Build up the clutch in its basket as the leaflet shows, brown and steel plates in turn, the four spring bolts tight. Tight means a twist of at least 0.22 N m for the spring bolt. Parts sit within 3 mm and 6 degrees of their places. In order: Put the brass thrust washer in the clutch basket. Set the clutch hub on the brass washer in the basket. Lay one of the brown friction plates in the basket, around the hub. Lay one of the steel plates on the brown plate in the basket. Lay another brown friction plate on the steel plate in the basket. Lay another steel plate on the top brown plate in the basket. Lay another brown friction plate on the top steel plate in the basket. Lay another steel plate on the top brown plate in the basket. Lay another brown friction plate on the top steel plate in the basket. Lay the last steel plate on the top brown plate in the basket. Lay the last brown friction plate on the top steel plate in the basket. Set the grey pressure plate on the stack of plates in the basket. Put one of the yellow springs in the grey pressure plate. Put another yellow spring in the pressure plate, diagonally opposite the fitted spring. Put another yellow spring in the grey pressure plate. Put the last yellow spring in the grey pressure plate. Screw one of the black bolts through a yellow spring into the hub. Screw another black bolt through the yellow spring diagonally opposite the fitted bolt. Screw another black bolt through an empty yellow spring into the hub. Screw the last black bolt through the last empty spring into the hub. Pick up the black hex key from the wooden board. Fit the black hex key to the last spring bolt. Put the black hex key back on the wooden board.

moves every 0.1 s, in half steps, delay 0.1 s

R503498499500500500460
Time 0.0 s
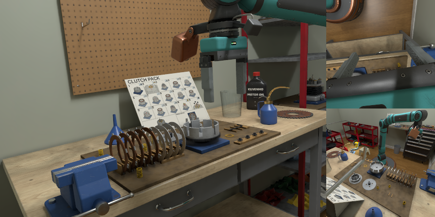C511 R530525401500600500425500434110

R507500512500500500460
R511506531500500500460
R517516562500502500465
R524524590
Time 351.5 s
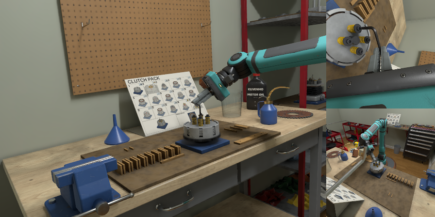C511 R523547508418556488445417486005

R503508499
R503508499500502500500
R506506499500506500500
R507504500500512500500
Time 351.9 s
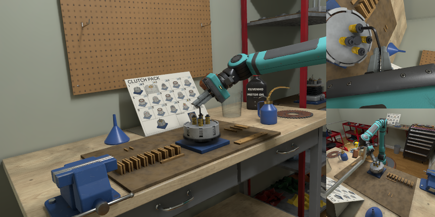C511 R523549508418556488445418487005

R510500499502520501500
R512500501503524499500
R514498500500524500500
R513498499500522500500
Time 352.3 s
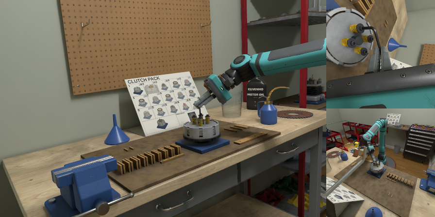C511 R525549508417556497444417492004

R513498499500522500500
R516498498500524500500
R517498499499526502500
R518498498499528502500
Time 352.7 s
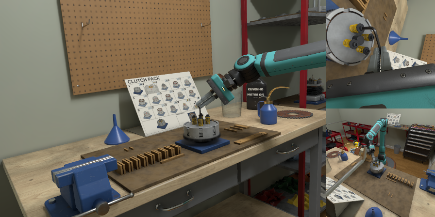C511 R526550508417556508444417500005

R519496496502528501500
R522496496502528501500
R519498496500526500500
R518498495499522502500
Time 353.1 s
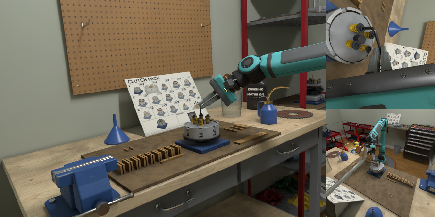C511 R529550508419555522446416508004

hold
hold
R507498497498502499500
hold
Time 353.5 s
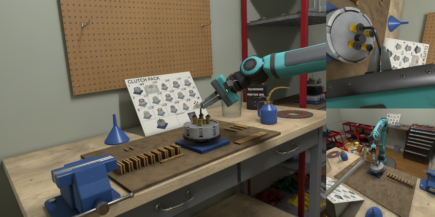C511 R530550508421554528447416512004

hold
hold
R501498498498496496500
R496498499499494494500
R492498502499490494500
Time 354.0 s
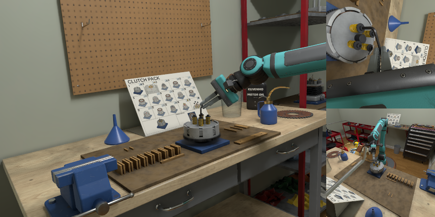C511 R530550508421555527446417512004

R492496502499488497500
R493494500498488499500
R497492501498488499500
R498490499
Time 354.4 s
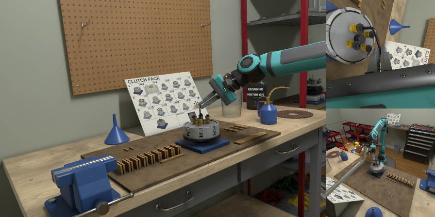C511 R528549508420556521444418509004

R500488500
R501484498500498500500
R501484498
R501486498
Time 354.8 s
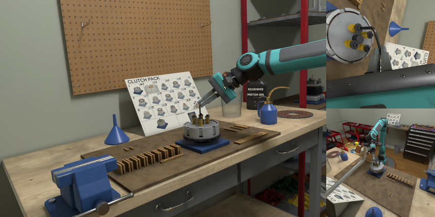C511 R528548508420557520444418508005

hold
hold
hold
hold
R498498511500488500500
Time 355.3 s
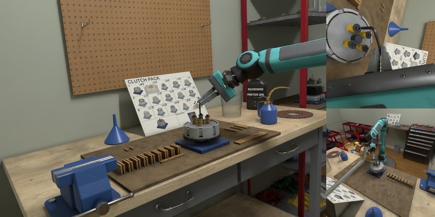C511 R528547508420557520444418508005

R492498526500472500500
R488498547500454500500
R485498559499442502500
R487496556501444503500
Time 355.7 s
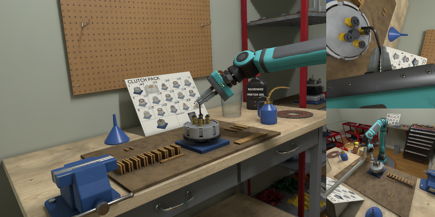C511 R527547513418557506442418499005

R492494545499454504500
R497494527501470503500
hold
hold
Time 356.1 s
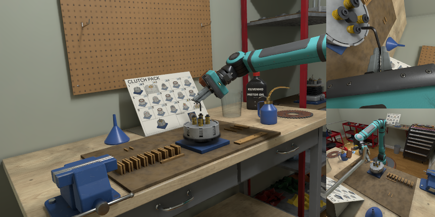C511 R525546521419556485446418484005

hold
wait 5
R501502498500502500500
R501506498502504501500
R502508497
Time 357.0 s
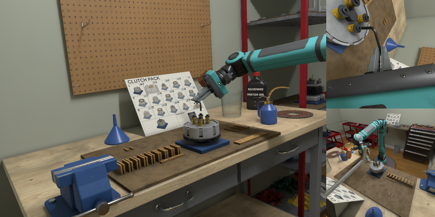C511 R525547521419556485446418484005

R502508497
R503508499500502500500
R503506499500502500500
R504504501500506500500
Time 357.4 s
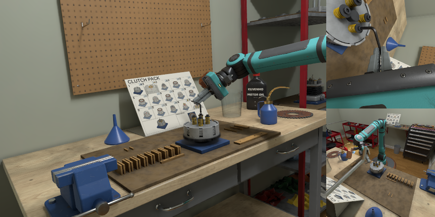C511 R525548521418556486446417484005

R507502500500512500500
R510500499500520500500
R512500501501524498500
R512500501503524499500
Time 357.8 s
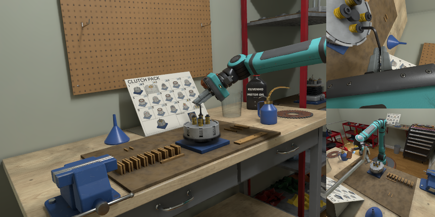C511 R526549521418556493445417489005

R512500501500522500500
R514498500500522500500
R516498501499524502500
R517496499501526503500
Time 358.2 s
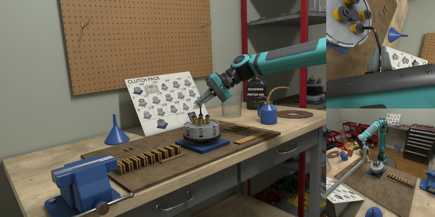C511 R527550521417556502444417495004

R518496498502528501500
R519496496502530501500
R519496496500530500500
R519498496499526502500
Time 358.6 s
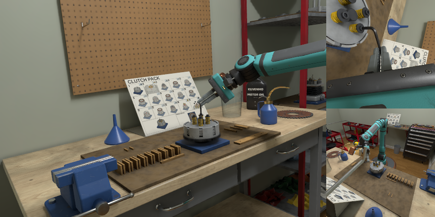C511 R530549521418555516445417503005

R518496495499520502500
hold
R509496497498506499500
hold
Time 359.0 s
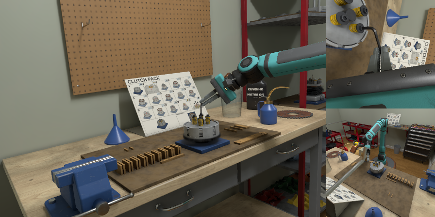C511 R532549521420554526447416510005

hold
hold
hold
R501498498498496499500
R496498499499492497500
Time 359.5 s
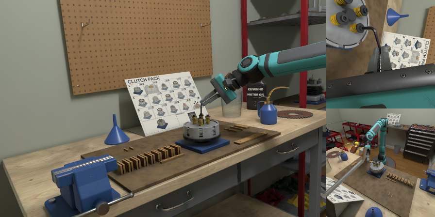C511 R532549521420554527447416510004

R493498500499486497500
R490496501499484497500
R493494500498486499500
R496492499500490500500
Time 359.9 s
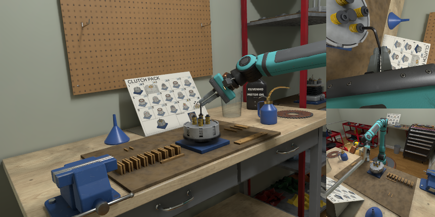C511 R530549521419556520444417506005

R498490499500494500500
R498488499500496500500
R500484500
R501484498
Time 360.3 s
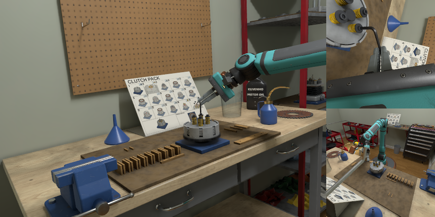C511 R530548521419556518444417505005

R501486498
hold
R501494498
hold
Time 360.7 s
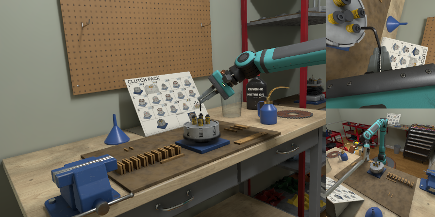C511 R530547521419556517444417505005

hold
R507486500507492497500
R514480504514484493500
R525484509527470484500
R534498513538460479500
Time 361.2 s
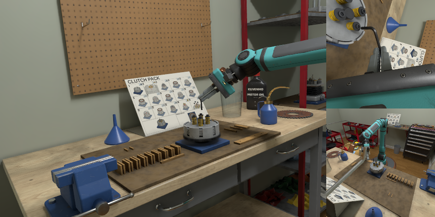C511 R531545522420558515441419495005

R542514516548450474500
R546530518552446472500
R547540519553444471500
R549544520552444469500
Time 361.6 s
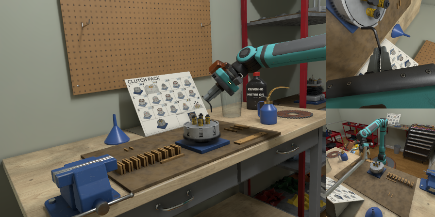C511 R537548524425565510437433461005

R549544520552444469500
R551544522553444471500
R551544522553444471500
R549544523553444471500
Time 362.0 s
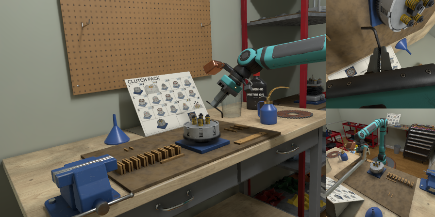C511 R545555528434575509446462425005

R548544522553444471500
R548542525554442469500
R548542525554442469500
R548540525554444469500
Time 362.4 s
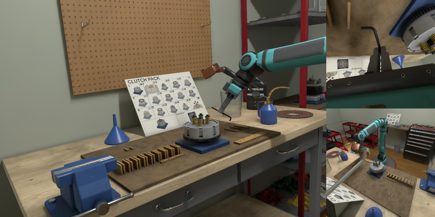C511 R553563532445582513471496404005

R548540525553444471500
R548540525553444471500
R547540527553444471500
R547540527553444471500
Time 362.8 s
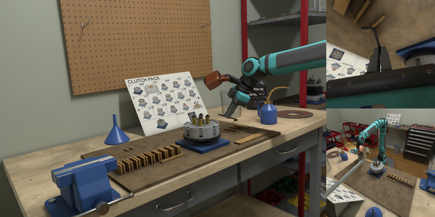C511 R562571537455586524509532406005

R546540525552446469500
R542536523550448471500
R534532520540458476500
R524528514528470483500
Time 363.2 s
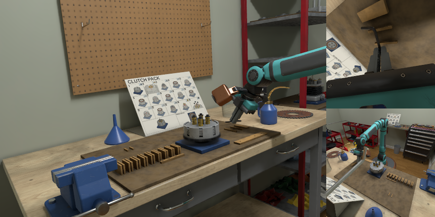C511 R569578541460584536542552426005

R514518507516484491500
hold
hold
hold
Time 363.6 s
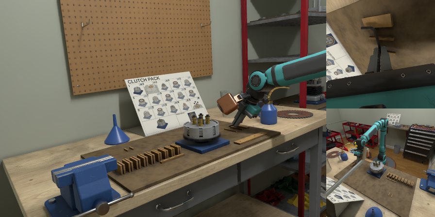C511 R570580542461583539549555432005

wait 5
R501506498500498500500
R503512499
R502518501502498501500
R502518501501498503500
R501514498
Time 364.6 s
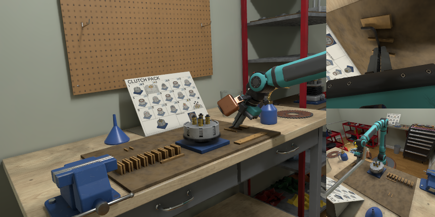C511 R570582542460583538550555433005

R501508498500498500510
R501502498500500500508
hold
R501498498500500500500
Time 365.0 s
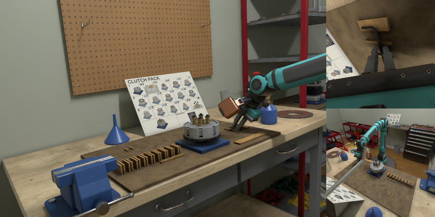C511 R570584542459583538550555433013

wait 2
R508478491
R516456484500500500528
R522420474
R527394467
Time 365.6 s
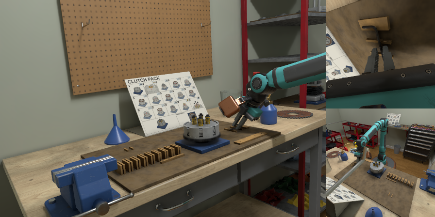C511 R572580541459583538550555433025

R529376459
R532370456
R531370453
R530376455
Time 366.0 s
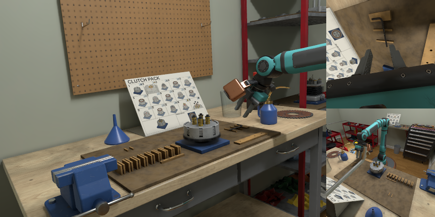C511 R576563536459583538550555433041

R525396462
R522422471
R514452483
hold
